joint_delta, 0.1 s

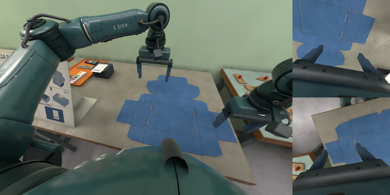R joints 89 67 -79 132 -83 98 -114, 332 -243 125, 0 0 -100, 0 100 0, 89. L joints 103 22 -88 87 -78 97 -114, 476 63 192, 0 0 -100, 0 100 0, 110. Torso joints 314. Base. Head 12 46. Camera 108 17 443, 68 14 -72, 21 -98 0

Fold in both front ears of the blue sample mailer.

R496508499514498496500480 B500500500
